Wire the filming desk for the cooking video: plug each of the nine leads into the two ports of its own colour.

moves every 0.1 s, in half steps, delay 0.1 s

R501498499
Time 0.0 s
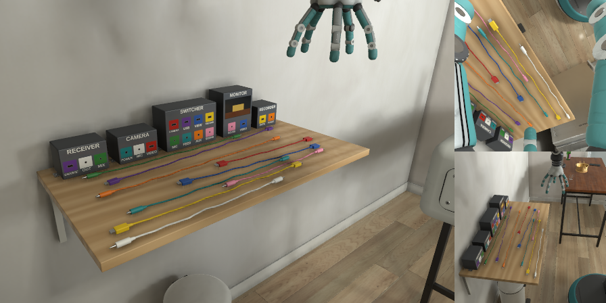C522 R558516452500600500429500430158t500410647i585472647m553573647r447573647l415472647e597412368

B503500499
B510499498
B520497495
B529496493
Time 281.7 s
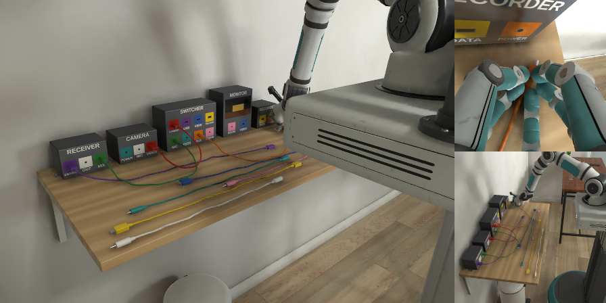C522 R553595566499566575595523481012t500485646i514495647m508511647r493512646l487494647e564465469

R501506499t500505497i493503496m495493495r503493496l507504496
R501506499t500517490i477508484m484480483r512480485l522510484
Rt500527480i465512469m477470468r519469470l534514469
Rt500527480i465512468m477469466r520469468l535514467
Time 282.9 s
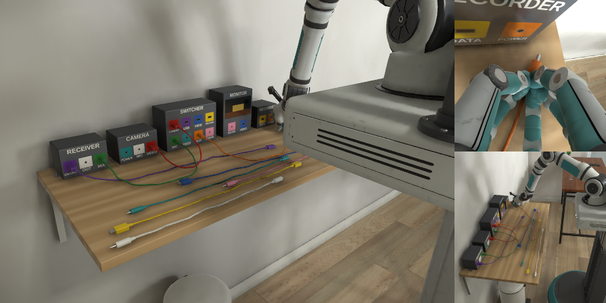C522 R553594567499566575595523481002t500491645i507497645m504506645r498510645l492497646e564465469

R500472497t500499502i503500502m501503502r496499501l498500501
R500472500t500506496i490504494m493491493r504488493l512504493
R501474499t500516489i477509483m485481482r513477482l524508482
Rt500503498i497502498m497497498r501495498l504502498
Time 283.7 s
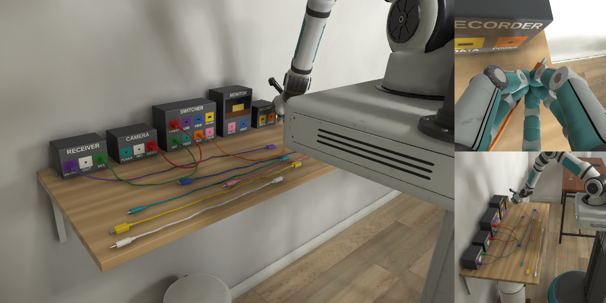C522 R553587566499566575595523481004t500490646i508496646m505506646r495511647l491497646e564459467

Rt500517489i477508483m485481482r513477482l524509482
Rt500500501i501501501m501502501r498497500l499501501
hold
R503496495499500499500
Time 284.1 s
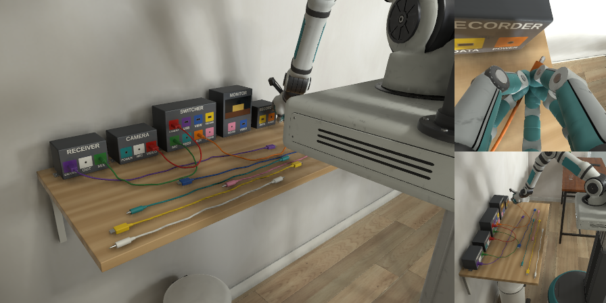C522 R553587566499566575595523481004t500490647i509496646m505506646r495511647l491497647e564459467

R506494492497498497500t500502499
R508490491493496493500
R509488489488494489500
R508488488484488488500
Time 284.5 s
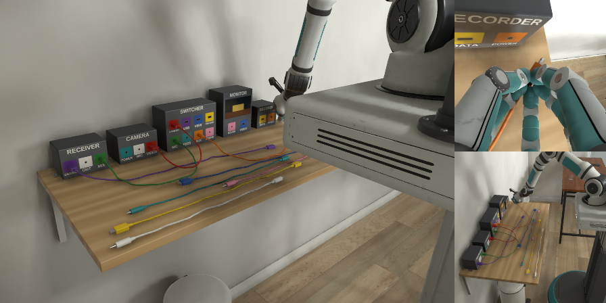C522 R554586565500568573596520481008t500489648i511497648m507509647r493511648l489496648e565457466

R506488489481482488500
R505490493479476489500
R502492496478472493500
R503494497476470494500
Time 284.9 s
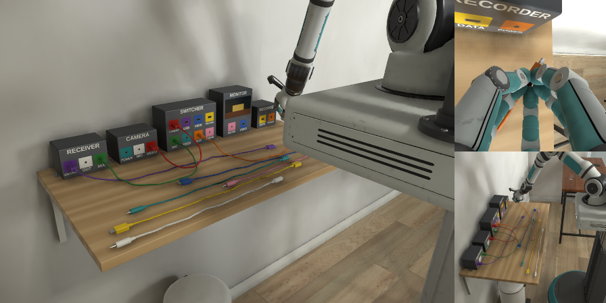C522 R555585563498577564599509492008t500489648i511497648m507509647r493511648l489496648e567454464

R501496499480470496500
R500500500484472500500
R497500503490472506500r502496498
R497498505494472508500
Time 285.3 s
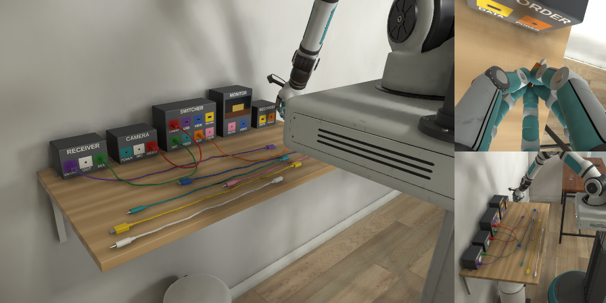C522 R555585563488586550599506513008t500489648i511497648m507509647r493511648l489496648e570454465

R495502507497472508500r502495498
R493504507498472510500r503495497
R492506509499476508500r503494497
R491506511501484507500r503494497
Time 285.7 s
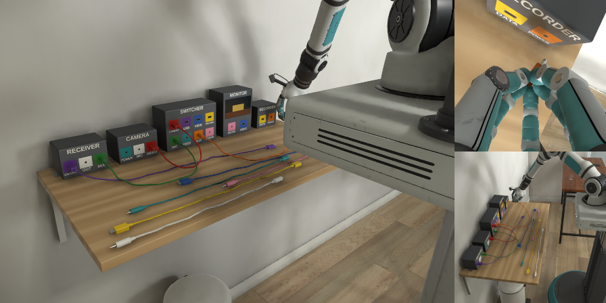C522 R553585565473586543594513533008t500489648i511497648m507509647r493511648l489496648e575458467

R493504507502492506500r503493496
R497500503503496503500
R500498500r503493496
Rr503492496l502501498
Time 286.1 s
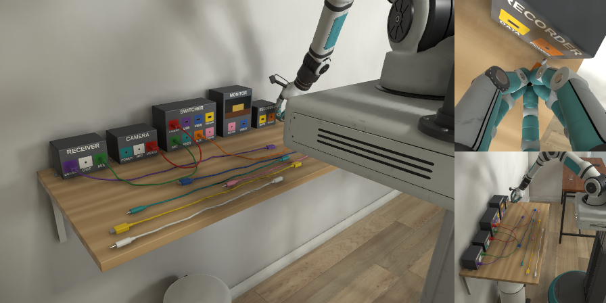C522 R552587567466585541590517540007t500488648i511497648m507509647r493510648l489496648e576461469

Rr504492496l503502498
Rr504492495
Rr504492495
hold
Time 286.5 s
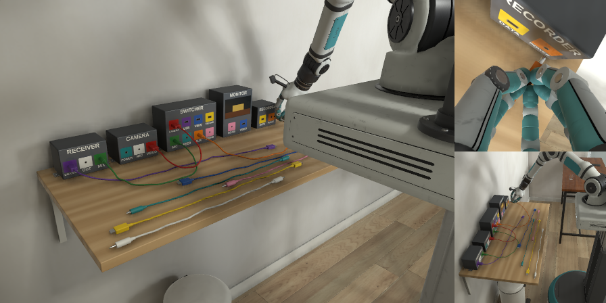C522 R552587567466585541590517540007t500488648i511496648m507509648r494509647l489495648e576461469

Rl504503498
Rr503492495l504504498
R497498500499500499500l504504497
R497498503496500496500l505504497
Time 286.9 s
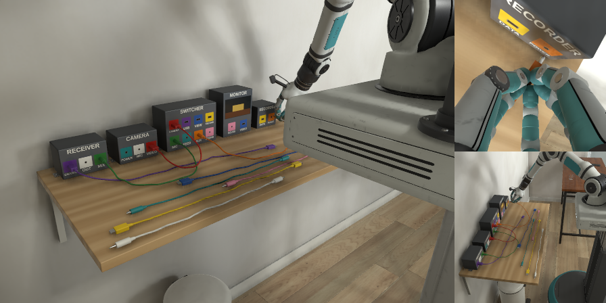C522 R552587567466585541590517540007t500488648i511496648m507509648r494509647l489495648e576461469

R493500507492498494500r504491495l505505497
R492500509491498492500
R495502507491500492500l506505496
R496500504495500494500l506506496
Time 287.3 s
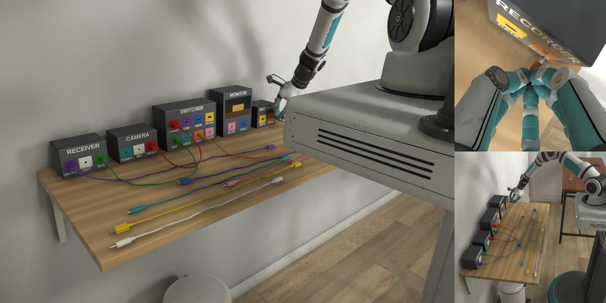C522 R550587568469588536590515540007t500488648i511496648m507509648r494509647l489495648e574464470

R497498500497500497500r503490494
Rl507506496
hold
Rl507507495
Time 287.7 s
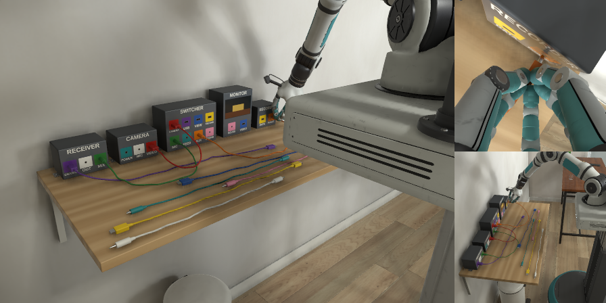C522 R550587569472590534591513540007t500488648i511496648m508509648r495509647l489495648e573465470

Rr503489494
Rl508507495
Rl508508495
R500498500501502501500l508508494
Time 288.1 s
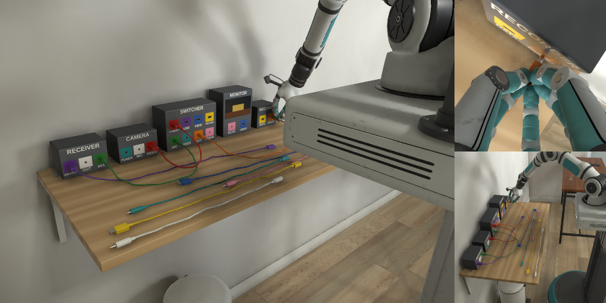C522 R550587569472590534591513540007t500488648i511496648m508509648r495509647l489495648e573465470

Rr502488494
R497498500l509508494
R494498502l509509494
R494496505r502487493l509509493
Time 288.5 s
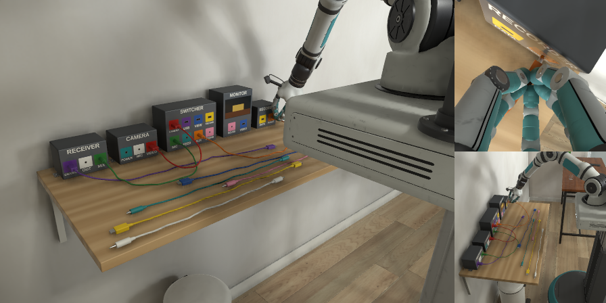C522 R550588570472590534591514539007t500488648i511496648m508509648r495509647l489496648e573465470

R496496504l510509493
hold
R497496503l511509492
Rr504486492
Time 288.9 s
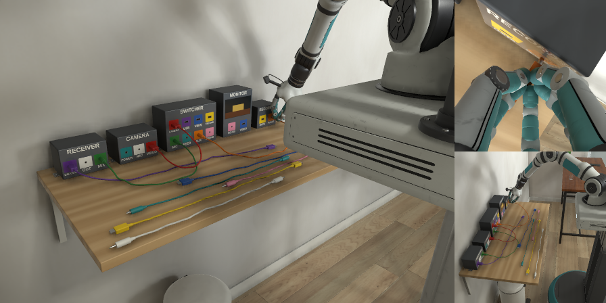C522 R549588570472590534591514539007t500488648i511497648m507510648r494509648l488496648e573466471

Rl512510492
Ri497501499l513510491
Rr504485491
R499494501i497501498l513510490
R499492501i496501498l514510490
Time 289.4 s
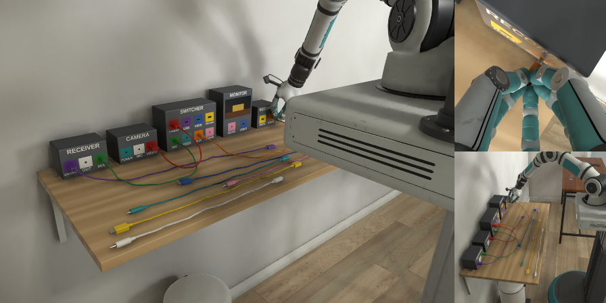C522 R549588570472590534591514539007t500488648i511497648m507510648r494510648l488496648e573466471

R497490503i497501498r504484490
Ri498500499l514510490
Rr504484490
R497494503l515511489
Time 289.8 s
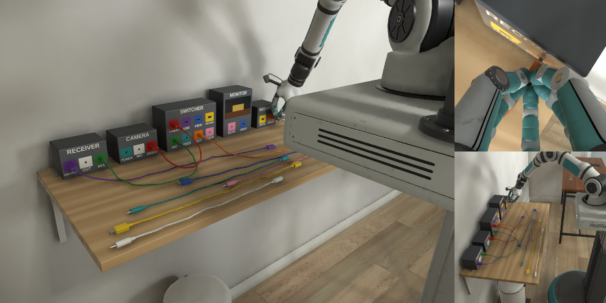C522 R549587570472590534591514539007t500488648i511496647m507510648r494510647l489496647e573466471

Rr504483490
Rr505483490l516511489
R496494501
R497496500509500508500r505482489l516511488
R499498499519500515500t500503499i497501499m498497499r503488494l510507493
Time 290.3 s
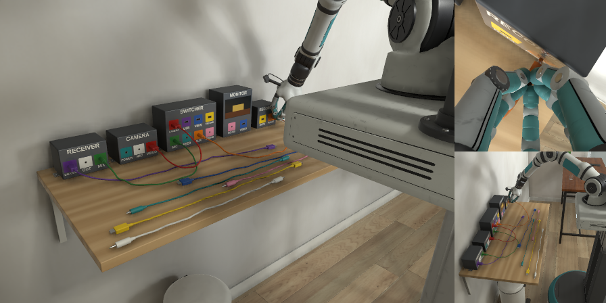C522 R549587570471589534591514539007t500488648i511496647m507510648r494510647l489496647e573466471

R501498499522498515500t500507499i493502501m495494501r501496498l504503498
R501498499522498515500m495493501r500498499l502501499
R501496499516500512500t500508499i491503500m494492499
Rt500510498i490503497m494491496
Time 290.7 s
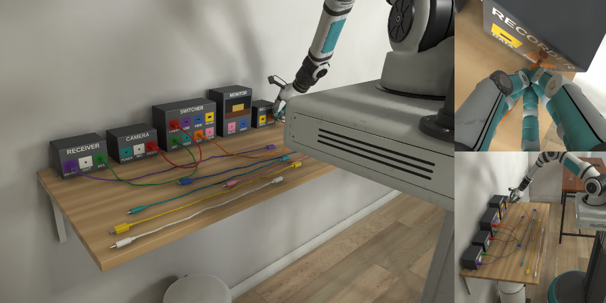C522 R549587570461580546589519542007t500490649i510497651m506509651r492511648l488496648e576464470

Rt500510498m495491496l504501498
Rt500509495i488503494m495490495r506493496l509502496
R497498500
R496498504t500506494i490502495m495489495
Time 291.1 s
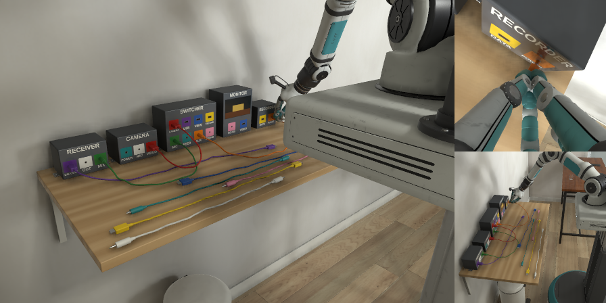C522 R549587570461579547589519542005t500493650i509499651m503509651r491511648l487496648e576464470

R491496508i491502495m495489495r505493496
R488496511i492503495m494489494r505493495
R488496513t500506496i492503495
R486496515i493503495l511502494
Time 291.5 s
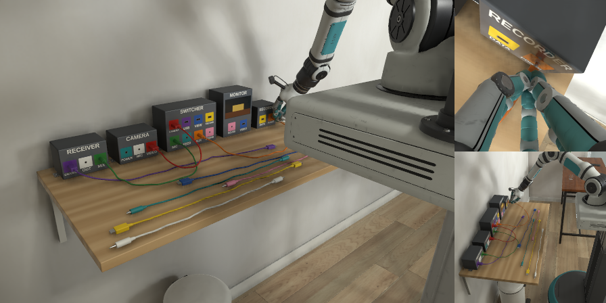C522 R548587571461579547589519542006t500492648i508500650m501509651r489512649l484496650e576465470

R488496513m496489495
Rt500505497
Rt500504497l508504496
Ri492502496m499494497
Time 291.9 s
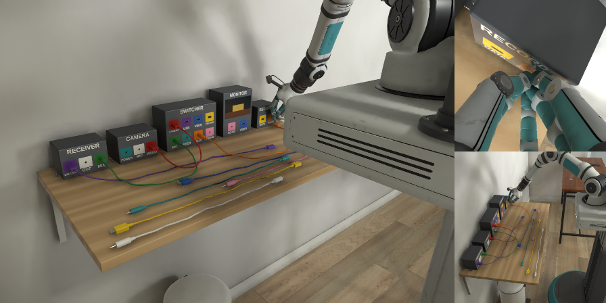C522 R547587573461579547589519542003t500493647i509501650m498505649r488512649l488495648e575466471

Rr507492495
Ri492502496
R500496497t500504498m500494498l507504496
R503496495m499495498r507493495
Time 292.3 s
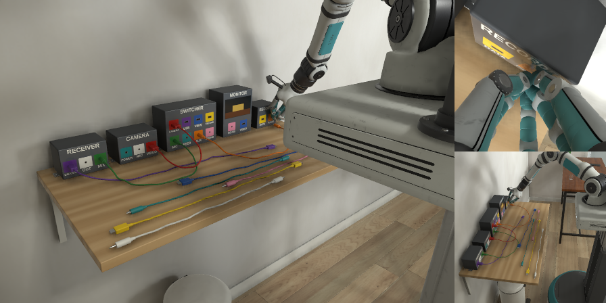C522 R547587573460579547589519542003t500493647i509501650m498505648r488511649l488495648e575466471

R506498489501502501500t500501498i495501496m501496498r505494495l505503496
R509498484504504502500t500493499i503499497m506503499r501499497l499501497
R511498482505506503500t500486499i511496497m514513501r497505498l493499498
R514498480507506505500t500485500i513496497m515516500r496506499l492499499
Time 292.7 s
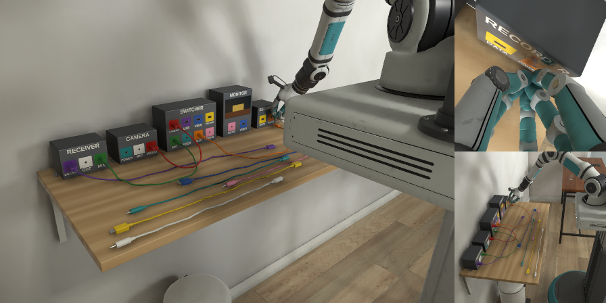C522 R548587571461577549589519541005t500489646i512500649m499503648r488511647l487495647e576464470

R515498478507508505500t500490500i510497498m512513499r497506500
R514498477507508505500i505497500m506506499
R514500477507508505500t500500501r501502500
R514500477507508505500t500501500i499498500
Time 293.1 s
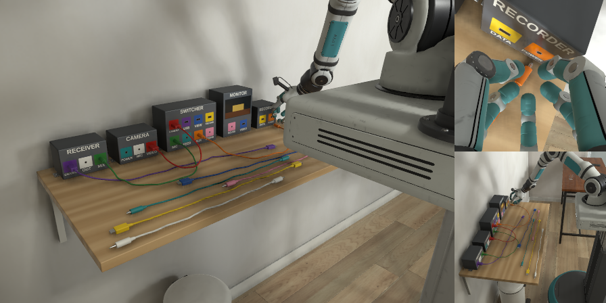C522 R551587567461573555591521537028t500476646i523496647m512516647r485517647l480494647e577461469

R514498477508510506500
R514498477508510506500t500501500r501500500
R515500478510510505500t500501500i499500500
R512500481508508503500
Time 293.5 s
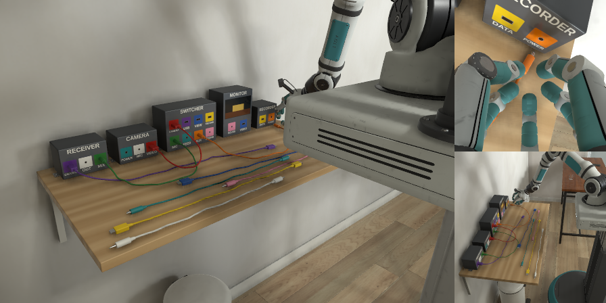C522 R555587563462568562592523531028t500477646i522494647m512517647r486517646l479494647e579459468

R509498486505506503500t500501500l501500500
R506498492i498499500r501500500
hold
Ri499499500
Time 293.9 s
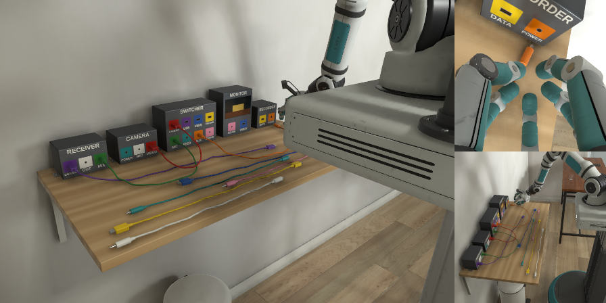C522 R557587561463566566593523529027t500479646i521494647m512517647r487517646l480494647e580458468

hold
hold
R491502505500502500500
R484506515
R476512524501502499500
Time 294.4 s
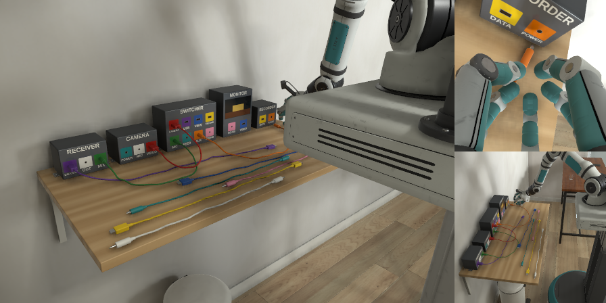C522 R555588562464566566593524528026t500479646i520493647m512517647r487517646l480494647e579459468

R474514528
R480518520500502500500
R490518509
R497514503
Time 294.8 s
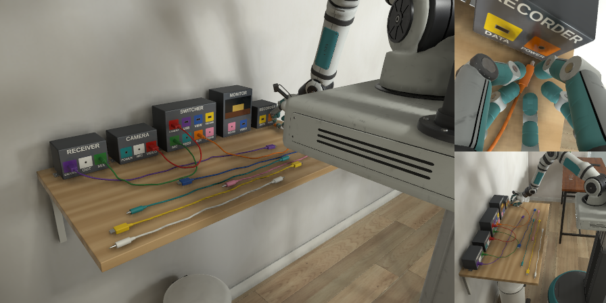C522 R551592567465566567594523527026t500479646i520493647m512517647r487517646l480494647e576464470

R500510500t500501500i498501500m499499500r501499500l502500500
R501508499t500505500i495502500m497496500r503496500l505501500
R500508497
Rt500505500i495502500m497496500r501496501l504502500
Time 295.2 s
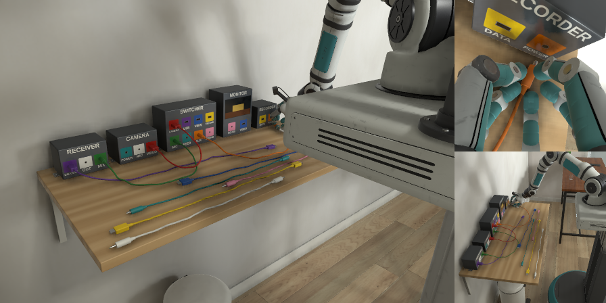C522 R550594567465566567594523527021t500481646i518494647m511515647r491515646l484494646e575467471

R499506499t500505500i495502500m497495500r501496501l504502500
R501506499t500505500i495502499m497496499r501496500l504502500
R500506497t500505500i494502499m496495499r501495500l504503500
R500506497t500505500i494501500m496495500r501495500l504503500
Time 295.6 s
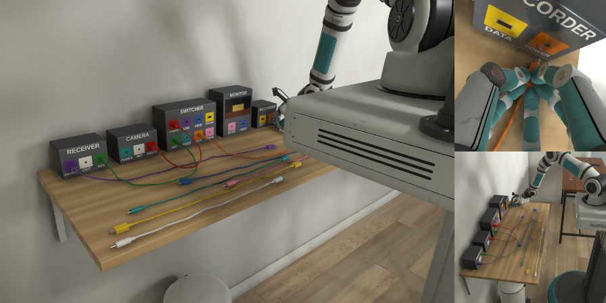C522 R550595567465566567594523527010t500487647i512496647m508511647r494511646l489494647e575467471

Rt500506500i495501500r501495500l504504500
R500506500t500507499i493502501m495494501r501494500l505504501
Rt500508498i491503500m493492499r503492501l507505501
Rt500510498i490504499m492491498r503491501l508505500
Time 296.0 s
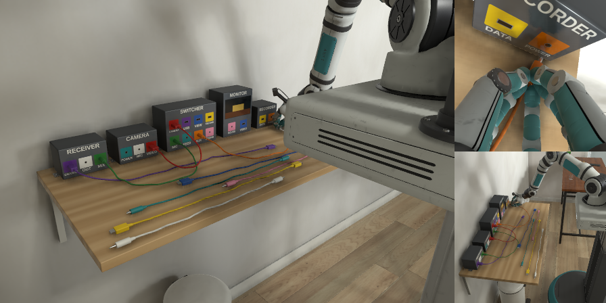C522 R550595567465565567594523527008t500488649i510496650m508509651r496510648l491495649e575468472

Rt500512498i490504496m492491496r504490498l509505498
R500508497
R500508497t500520489i478507488m484480487r511480489l520509489
R502504496t500534475i459513469m471462467r524463469l541516469
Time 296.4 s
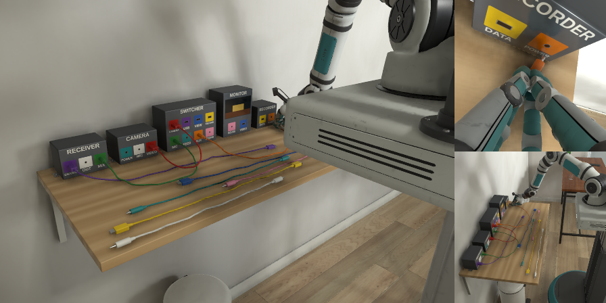C522 R550595568464565567593523527006t500489652i507498650m508509652r497509651l493496651e575468472

R503498495t500545459i446517442m462451439r532451441l554520441
R504490496t500542465i451516450m463454446r529455449l550516449
R505480493t500542465i451516449m463454445r529455448l550516448
R508472491t500542464i451516447m463454443r530454446l551515446
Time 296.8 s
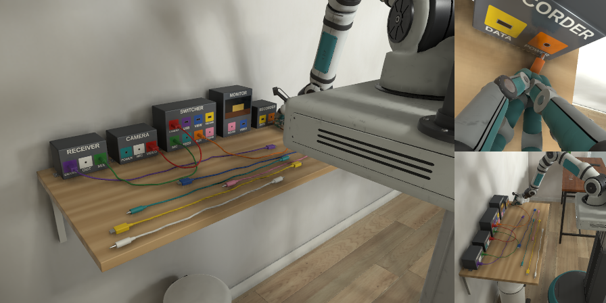C522 R551594567465566567594523527002t500491650i503499649m508507652r499507650l495499650e575467471

R506470489t500542463i450516445m463453441r530453444l552516444
R505472490t500543462i449517443m462453439r530453442l553516442
R505474493t500543461i448517442m462452438r530452441l554516441
R503484495t500544460i448517440m461452436r531452439l554516439
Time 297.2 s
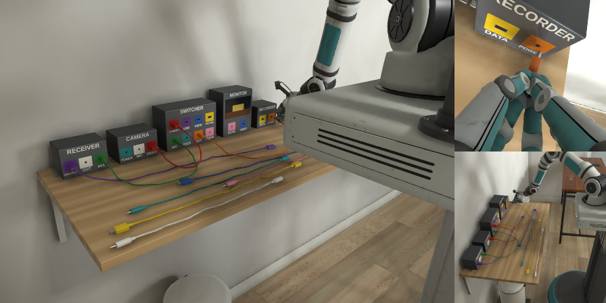C522 R552588565465566567594523527002t500491650i504499649m509507652r499507650l494499650e576461469

Ri447517439m461452435r531451438l555516438
Rt500545459i447517437m461451433r531451436l555516436
Rt500545457i447517435m460451431r531451434l555516434
Rt500546457i446518434m460451430r532450433l556517433
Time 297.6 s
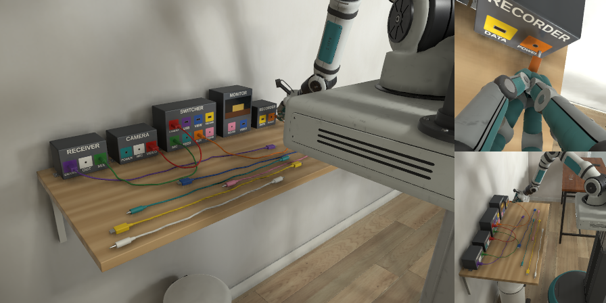C522 R552587565465566567594523527002t500491650i504499649m509506652r499507650l494499650e576460468

R500498497i446518433m460451429r532450432l556517432
hold
hold
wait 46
R499498499496500498500
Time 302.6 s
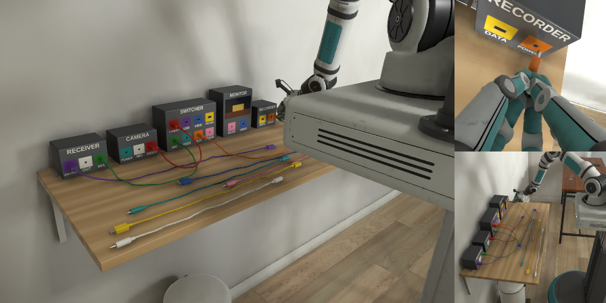C522 R552587565465566567594523527002t500491650i504499649m509507652r499507650l494499650e576460468

R497496500490498495500
R497494503486496494500
R497494503484496491500
R499494501482498489500
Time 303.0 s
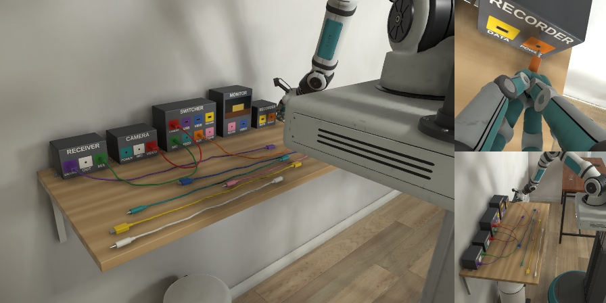C522 R552587566466572561594522527002t500491650i504499649m509507652r499507650l494499650e576459468

R499494501484498491500
R498494504486498494500
R497494505488498492500
R497496503490498495500
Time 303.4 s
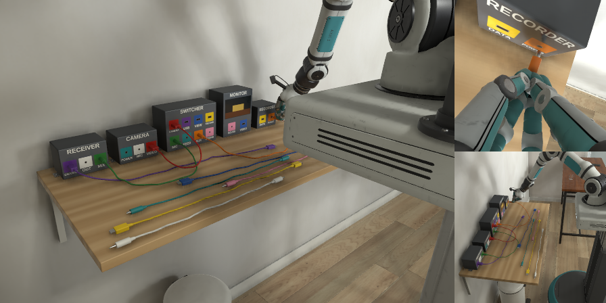C522 R551587567470581551595518526002t500491650i504499649m509507652r499507650l494499650e574459468

R499496501495500497500
R500498500499500499500
hold
hold
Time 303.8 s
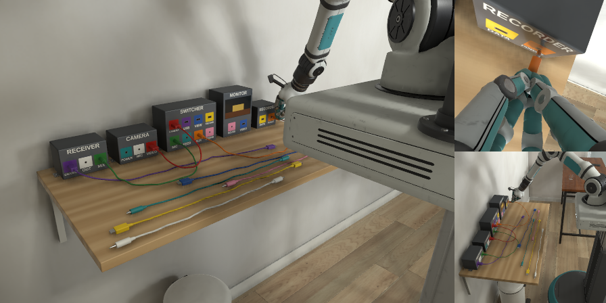C522 R551586567472583549595517526002t500491650i504499649m509507652r499507650l494499650e574459468

hold
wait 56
R497498497
R497498497501500501500
R496498498
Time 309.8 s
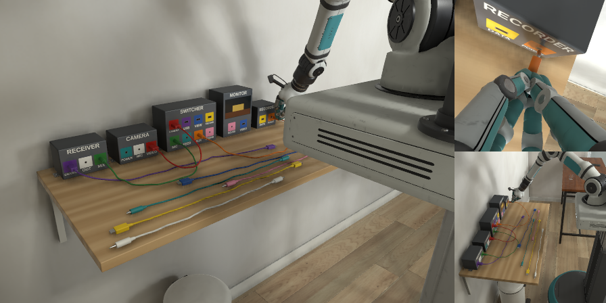C522 R551586567472583549595517526002t500491650i504499649m509507652r499507650l494499650e573459468

R497498500
R496498504
R494498505
hold
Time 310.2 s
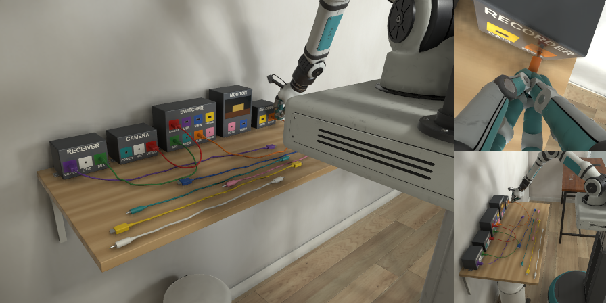C522 R550587568472583549595517526002t500491650i504499649m509507652r499507650l494499650e573460468

hold
hold
hold
hold
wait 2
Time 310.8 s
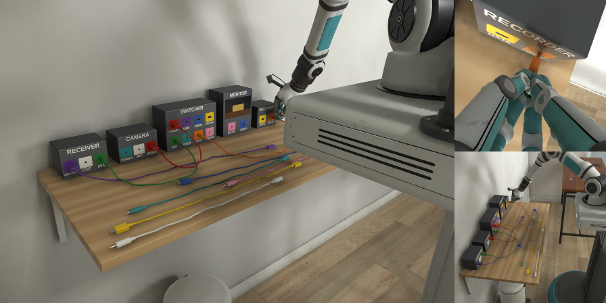C522 R550587568472583549595517526002t500491650i504499649m509507652r499507650l494499650e573460468

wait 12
R496496504
R494494508
R492494509
R491494511
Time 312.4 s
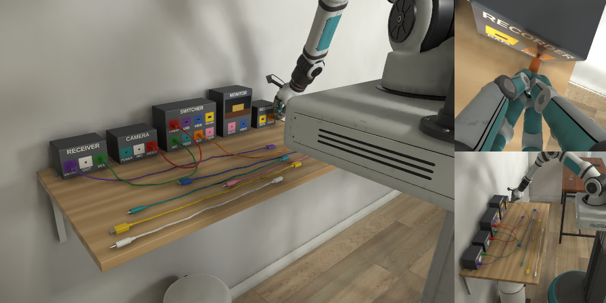C522 R549587569472583548595517526002t500491650i504499649m509507652r499508650l494500650e573460468

R491496511
R489496512l556515433
R487494512
R485494513
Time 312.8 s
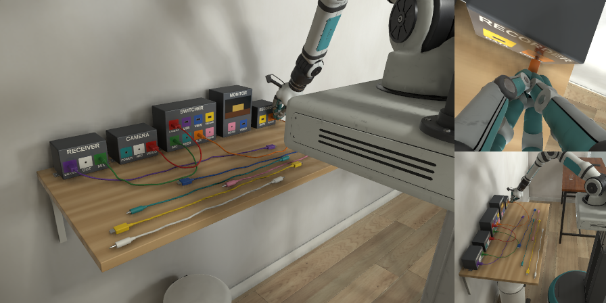C522 R549587569472583548595517525002t500492650i504499649m509507652r500508650l494500650e572461469

hold
Rt500545457m461450429r531449432
Rt500541464i450517445m463453440r528452443l552514444
Rt500535470i456516456m467457452r524456455l546513455
